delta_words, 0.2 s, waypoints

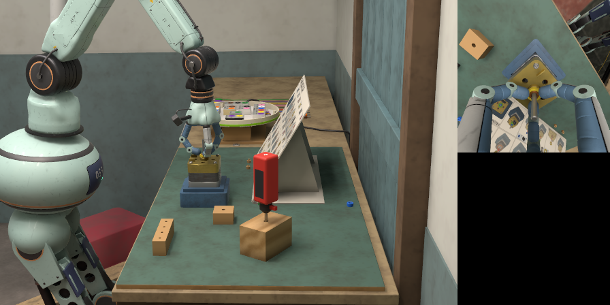R -78 556 1787, 1 100 0, -24 0 97, 18, tips 0 -17 131, 16 8 132, -14 8 132. Base. Camera 693, -1 29 96, 100 2 0

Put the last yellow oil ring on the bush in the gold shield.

R right 0 close 4t500501500i499499499m501500499
